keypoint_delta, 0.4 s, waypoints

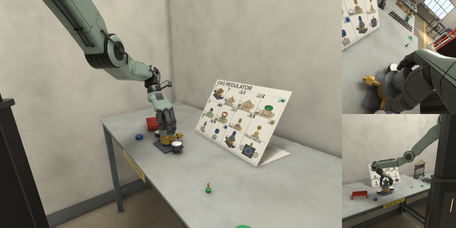R -42 336 847, 0 100 0, 40 0 -92, 89, tips 19 2 149, 31 110 150, 9 110 150, -14 48 80. Base. Camera 1235, -2 31 95, 100 6 0

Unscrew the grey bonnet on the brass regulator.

R500506500504500507496500494m500500500r500500500 B500500500
